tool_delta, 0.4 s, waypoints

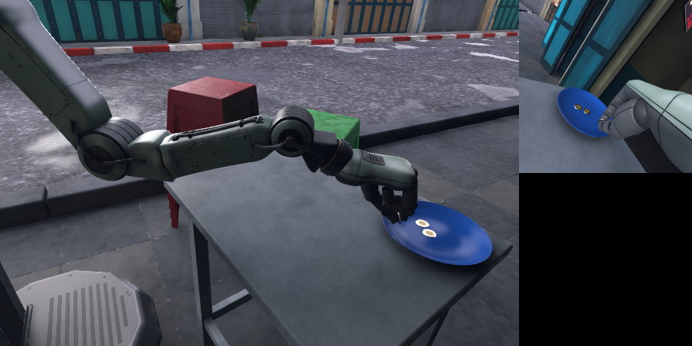R 268 358 482, 41 91 -5, 90 -41 -16, 0, tips 20 53 148, 22 68 150, 8 54 76, -13 52 68. Camera 1124, 1 50 87, 100 -3 0

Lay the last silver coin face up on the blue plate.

R499552545503495507500t503516494i503483494m500500500r500500500
